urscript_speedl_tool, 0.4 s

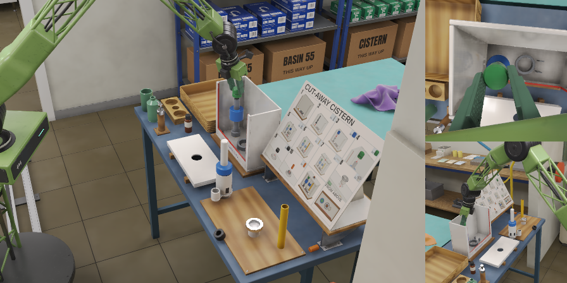R 93 905 1693, 21 96 20, 69 0 -73, 34. Base. Camera 1908, 0 56 83, 100 0 0

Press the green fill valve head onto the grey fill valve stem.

speedl(in_tool([0.001, -0.002, 0.004, 0.00, 0.00, 0.00]), a=5)
rq_move(255)
set_base([0.000, 0.000, 0.000])
